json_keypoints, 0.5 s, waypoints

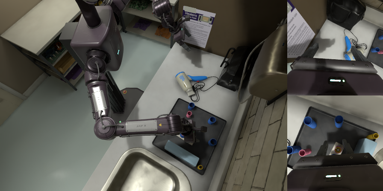R 596 -453 993, 50 0 -87, 0 -100 -1, 49. L 554 87 1151, 64 -4 -77, -6 -100 0, 110. Base. Camera 428 -661 1907, -15 44 -89, 99 8 -12
{"right": {"points": [536.5, -453.8, 1097.6, 596.1, -419.1, 993.6, 595.9, -487.7, 993.2]}, "left": {"points": [477.0, 91.7, 1242.5, 550.1, 22.4, 1150.4, 558.0, 152.2, 1150.7]}, "base": [0.0, 0.0, 0.000]}

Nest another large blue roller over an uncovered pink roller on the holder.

{"right": {"points": [636.0, -476.4, 1076.4, 695.9, -442.3, 972.3, 695.7, -510.9, 972.3]}, "left": {"points": [476.5, 92.1, 1243.0, 549.6, 22.8, 1150.9, 557.5, 152.6, 1151.2]}, "base": [0.1, 0.0, 0.000]}
